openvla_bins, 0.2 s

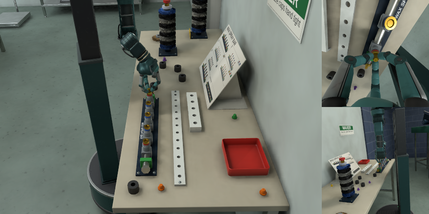R -55 -85 1461, 3 81 58, -99 -6 14, 12, tips 0 -14 152, 13 8 153, -12 7 153. Base. Camera 895, -3 -81 -58

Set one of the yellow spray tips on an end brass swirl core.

128 128 128 128 127 127 28 128 126 128 130 129 128 126 129 128 128 128 128
